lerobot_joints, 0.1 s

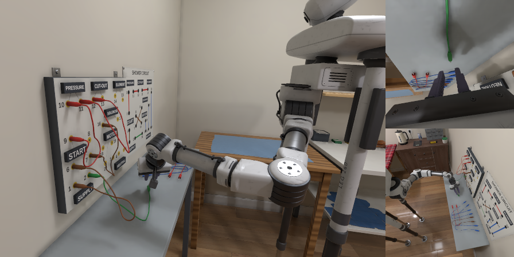R joints -71 71 89 102 -97 -63 43, 765 19 860, 24 -60 -77, 93 36 0, 26. Torso joints 651. Base. Camera 615 773 1247, 0 -97 -24, -100 -1 6
{"j1.pos": -70.6, "j2.pos": 71.0, "j3.pos": 89.5, "j4.pos": 102.4, "j5.pos": -97.5, "j6.pos": -63.4, "j7.pos": 43.0, "grip.pos": 23, "t1.pos": 651.3, "forward.pos": 0.0, "left.pos": 0.0, "turn_left.pos": 0.0}

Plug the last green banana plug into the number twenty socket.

{"j1.pos": -69.9, "j2.pos": 71.2, "j3.pos": 89.4, "j4.pos": 101.4, "j5.pos": -97.3, "j6.pos": -62.8, "j7.pos": 42.9, "grip.pos": 23, "t1.pos": 650.6, "forward.pos": -0.1, "left.pos": 0.0, "turn_left.pos": 0.0}
